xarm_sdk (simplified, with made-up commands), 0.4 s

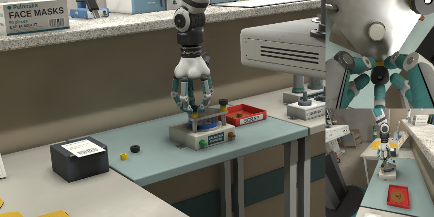R 524 72 123, 0 0 -100, -88 48 0, 32, tips 0 -24 146, 23 -8 147, 15 19 146, -14 19 146, -23 -7 146. Base. Camera -678 972 532, 81 -53 -26, -56 -82 -6
arm.set_servo_cartesian([523.9, 72.3, 123.3, 180.0, -0.2, -118.9])
arm.set_gripper_position(173)
arm.move_thumb(0.0, -24.2, 146.2)
arm.move_index(23.1, -7.9, 146.6)
arm.move_middle(14.9, 19.1, 146.3)
arm.move_ring(-14.0, 19.3, 146.1)
arm.move_little(-23.4, -7.3, 146.5)
base.move(0.0, 0.0, 0.0)

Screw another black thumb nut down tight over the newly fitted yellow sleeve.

arm.set_servo_cartesian([524.2, 72.3, 123.9, 180.0, -0.3, -121.2])
arm.set_gripper_position(127)
arm.move_thumb(0.0, -19.1, 146.2)
arm.move_index(17.2, -5.2, 146.7)
arm.move_middle(11.9, 16.1, 146.3)
arm.move_ring(-12.0, 16.3, 146.1)
arm.move_little(-18.3, -6.3, 146.5)
